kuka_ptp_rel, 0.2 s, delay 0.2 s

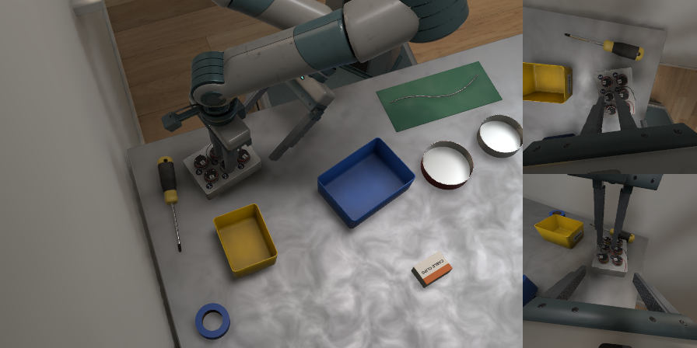R joints 90 -8 -118 103 -130 103 141, 597 53 844, 72 -32 -62, -41 -91 0, 112. L joints 104 9 -123 75 -67 65 33, 687 33 869, 0 0 -100, -40 -91 0, 27. Torso joints 660. Camera 1130 403 1913, -38 -25 -89, -51 86 -2

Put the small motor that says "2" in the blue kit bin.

R: PTP_REL {A1 -0.31, A2 0.49, A3 -0.48, A4 -0.92, A5 -0.70, A6 -1.06, A7 -0.66}
